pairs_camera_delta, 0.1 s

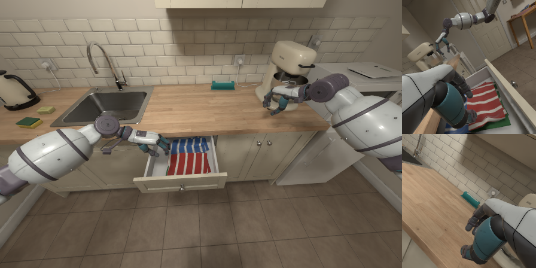R 364 -136 706, -10 52 85, -33 -82 47, 37, tips 21 29 153, 30 87 154, 6 86 154. L -199 94 669, 30 64 71, -94 31 12, 30, tips 21 -33 153, 30 -83 155, 6 -83 154. Base. Head -5 45. Camera 1448, 0 -71 -71

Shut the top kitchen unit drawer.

R: position x=+0 y=+0 z=-1 grip=+1 thumb thumb_x=+0 thumb_y=+0 thumb_z=+0 index index_x=+0 index_y=+0 index_z=+0 middle middle_x=+0 middle_y=+0 middle_z=+0 | L: position x=-17 y=-27 z=-21 rotation rx=-0.5 ry=-5.3 rz=-4.6 thumb thumb_x=+0 thumb_y=+0 thumb_z=+0 index index_x=+0 index_y=+0 index_z=+0 middle middle_x=+0 middle_y=-1 middle_z=+0 | base forward=+0 left=+0 turn_left=+0.0
